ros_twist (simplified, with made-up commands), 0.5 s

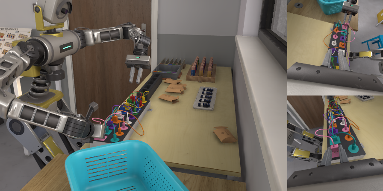R 370 -260 817, 0 86 -51, 100 0 0, 22. L 430 19 948, -1 -67 -74, -100 0 0, 22. Base. Camera 786 -1151 1320, -24 91 -34, 97 26 0

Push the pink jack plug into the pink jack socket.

right_twist: {linear: {x: 0.001, y: 0.000, z: -0.013}, angular: {x: 0.00, y: 0.00, z: 0.00}}
right_gripper: {position: 0.000}
left_twist: {linear: {x: 0.000, y: 0.000, z: 0.000}, angular: {x: 0.00, y: 0.00, z: 0.00}}
left_gripper: {position: 0.022}
cmd_vel: {linear: {x: 0.000, y: 0.000}, angular: {z: 0.000}}
